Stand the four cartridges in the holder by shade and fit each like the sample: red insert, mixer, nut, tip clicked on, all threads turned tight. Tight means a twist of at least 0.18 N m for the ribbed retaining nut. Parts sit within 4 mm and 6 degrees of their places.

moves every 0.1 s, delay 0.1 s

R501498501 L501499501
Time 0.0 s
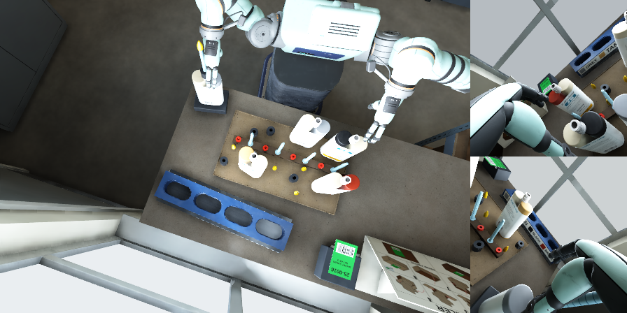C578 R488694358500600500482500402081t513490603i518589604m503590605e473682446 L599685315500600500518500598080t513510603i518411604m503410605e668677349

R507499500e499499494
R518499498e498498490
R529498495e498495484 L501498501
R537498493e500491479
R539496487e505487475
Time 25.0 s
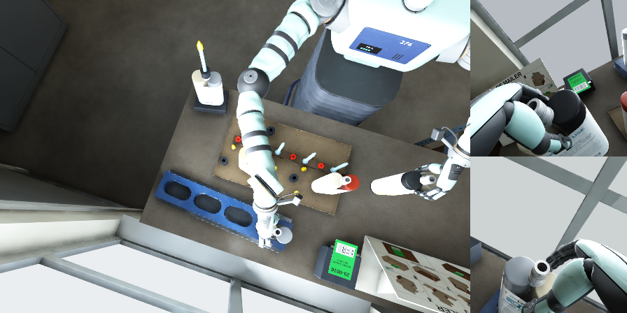C578 R532706240536592486463500407068t513498604i517580606m503579606e515673342 L631688274479598501504500600044t514490605i520434606m504434606e715641308

R523462524501496503500t500501500
R535471528501496503500t500501500
R542479531501495504500
R546487532502495504500
R547492533502495504500 Lt503457484i497530490m501517494
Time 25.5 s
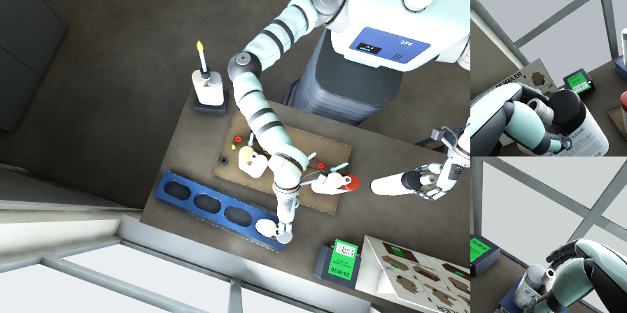C578 R546692252531594489469499405067t513499604i517579606m503579606e510666347 L631688274479598501504500600044t514490605i520434606m504434606e715641308

R547495533502494504500
R548498533502494504500
R548501533501495504500 Li500529491m500517495
R546504531501495503500
R539511526502496502500
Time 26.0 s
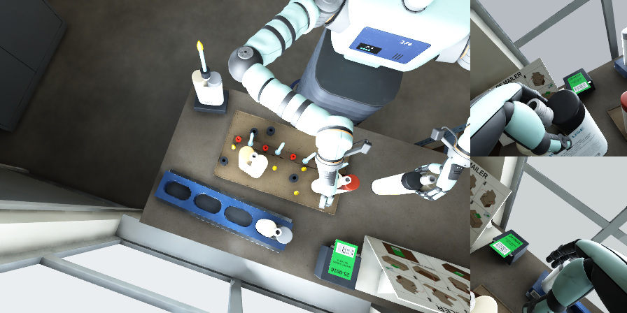C578 R573691271523597493479498402067t513500604i517579606m503579606e512660345 L631688274479598501504500600044t514490605i515434605m504434605e715641308

R530518519501497502500
R519523511
R511522505501499501500
R504513503 Lt502457484
R501502502500499500500
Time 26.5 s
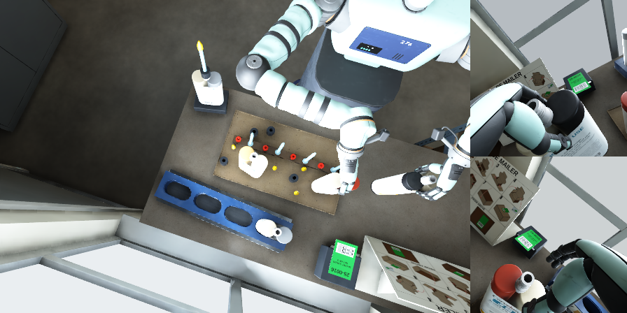C578 R585702278520598496483500401067t513500604i517579606m503579606e516663341 L631688273479598501504500600044t514490605i515434605m504434605e715641308

hold
hold
hold
Lt501457484
R498499501
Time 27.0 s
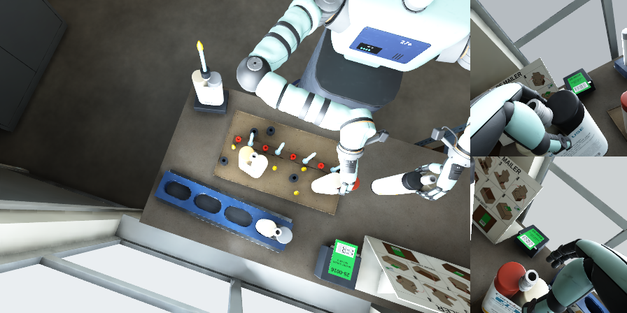C578 R586702278520598496484500401067t513500604i517579606m503579606e516664341 L631688274479598501504500600044t514490605i515434605m504434605e715641308

R498499500
hold
hold
hold
R502508501500498500500
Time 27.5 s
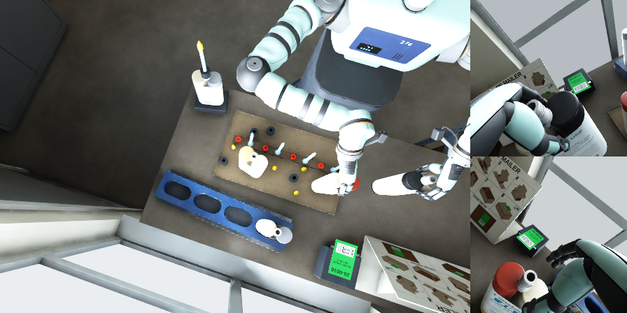C578 R585702277520598496484500401067t513500604i517579606m503579606e516664341 L631688274479598501504500600044t511490605i515434605m504434605e715641308

R505519500500496500500
R506522500500497499500
R506521501500498499500
R504519501
R503517502
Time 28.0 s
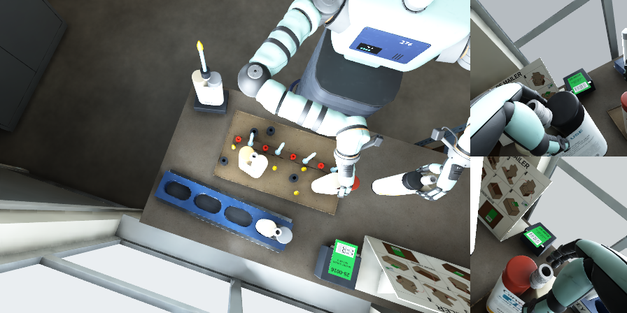C578 R588712277521598498488500401067t513500604i517579606m503579606e517671340 L631688273479598501504500600044t511490605i515434605m504434605e715641308

R503514502
R502509501
R501504501
hold
hold
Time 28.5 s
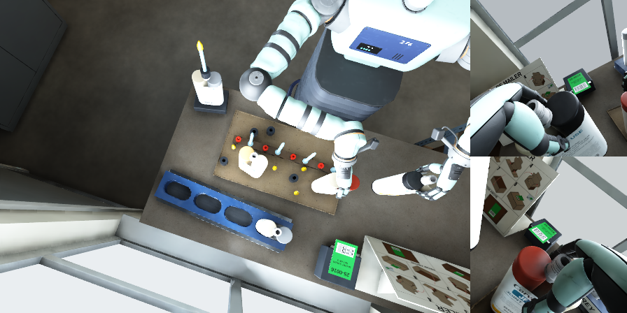C578 R589719276521598498488500401067t513500604i517579606m503579606e518675340 L631688274479598501504500600044t511490605i515434605m504434605e715641308

hold
Rt500506500i500496500m500496500
hold
Rt500505500i500496500m500496500
Rt500505500i500496500m500495500
Rt500505500m500495500
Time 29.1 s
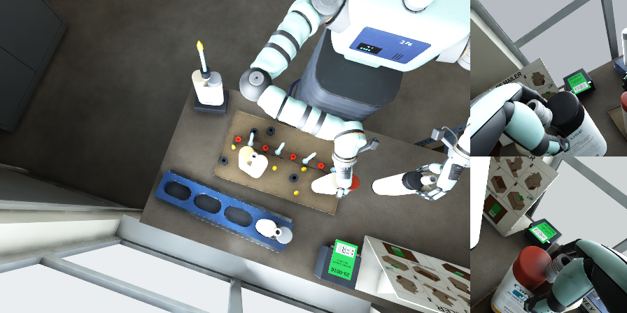C578 R589719276521598498488500401057t513505604i517575606m503574606e518675340 L631688274479598501504500600044t511490605i515434605m504434605e715641308

Rt500505500i500496500m500495500
Rt499500500i500496500m500494500
Rt500499500i501496500m500495499
Ri501496500m500499499
Ri500496500
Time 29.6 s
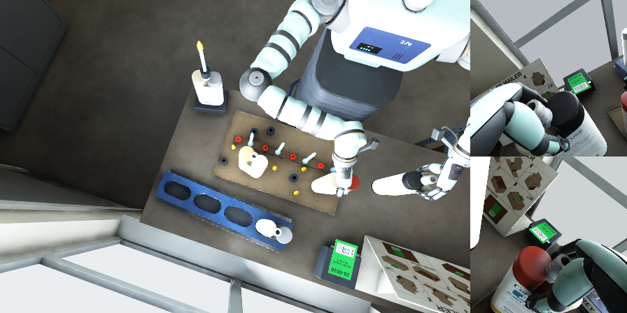C578 R589719276521598498488500401049t513507604i518569606m503568606e518675340 L631688274479598501504500600044t511490605i515434605m504434605e715641308

Rt500501500i500500499m500499500
R500497503t501517499i499490499m500493499
R500492503t502533493i499480496m500488498
R499486502t504543486i499472493m501484496
R499480502499501500500
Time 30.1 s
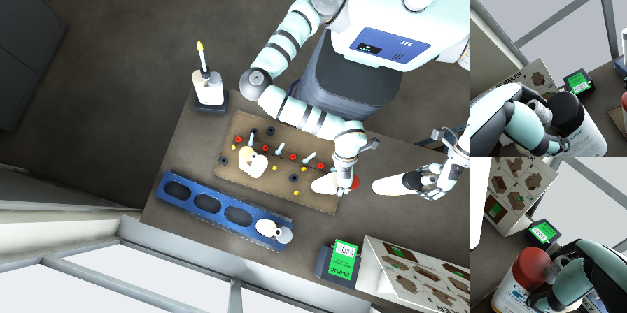C578 R589717277521598498488500401045t513510605i517567605m503567605e518674340 L631688273479598501504500600044t511490605i515434605m504434605e715641308

R499477503499502500500t504543484i500471491m501482494
R498467505500504500500m500482495
R497458507500506500500
R496451509500509500500
R495446511500511500500
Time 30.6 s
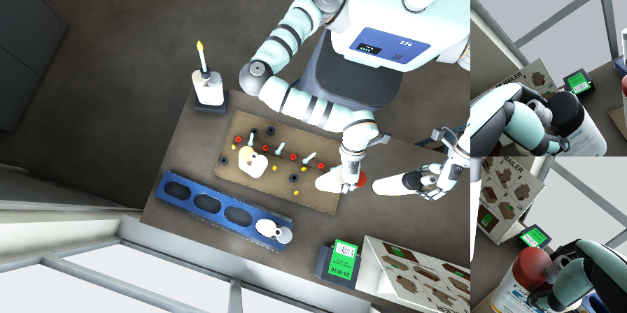C578 R588702278521598496481500402044t512510605i518567605m503567606e518665340 L631688273479598501504500600044t511490605i515434605m504434605e715641308

R495444513500512501500
R495443513500513501500
R494443513500514500500
R494443514500513500500
R494445514499511500500 Lt505457484i502529491m500518494
